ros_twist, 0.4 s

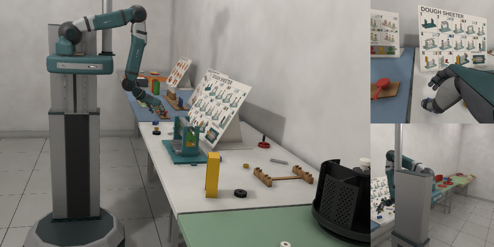R -32 448 921, -49 27 -83, 49 87 0, 35, tips 15 22 124, 21 72 125, 4 72 125. Base. Camera 1882 163 1389, -94 22 -26, 22 97 6

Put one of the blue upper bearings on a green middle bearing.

twist: {linear: {x: 0.013, y: -0.001, z: -0.068}, angular: {x: 0.00, y: -0.04, z: 0.00}}
gripper: {position: 0.035}
thumb: {thumb_x: 0.000, thumb_y: 0.000, thumb_z: 0.000}
index: {index_x: 0.000, index_y: 0.000, index_z: 0.000}
middle: {middle_x: 0.000, middle_y: 0.000, middle_z: 0.000}
cmd_vel: {linear: {x: 0.000, y: 0.000}, angular: {z: 0.000}}
